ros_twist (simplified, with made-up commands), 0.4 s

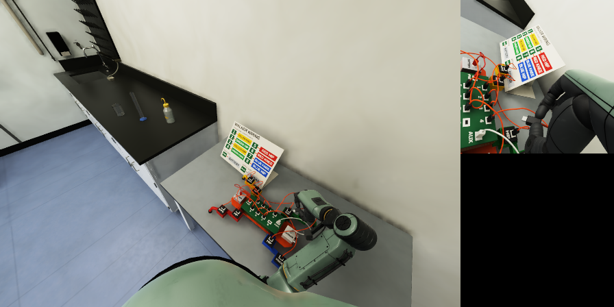R 267 -429 239, 15 -11 -98, 95 -27 17, 1, tips 23 42 129, 24 69 130, 8 54 76, -14 51 68. Base. Head -24 44. Camera 105 -33 869, 66 -29 -69, -40 -92 0

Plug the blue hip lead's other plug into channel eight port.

twist: {linear: {x: 0.090, y: 0.092, z: -0.014}, angular: {x: -0.89, y: -0.07, z: 0.76}}
gripper: {position: 0.001}
thumb: {thumb_x: 0.000, thumb_y: 0.000, thumb_z: 0.000}
index: {index_x: 0.000, index_y: 0.000, index_z: 0.000}
middle: {middle_x: 0.000, middle_y: 0.000, middle_z: 0.000}
ring: {ring_x: 0.000, ring_y: 0.000, ring_z: 0.000}
cmd_vel: {linear: {x: 0.000, y: 0.000}, angular: {z: 0.000}}
head: {pan: 0.00, tilt: 0.00}
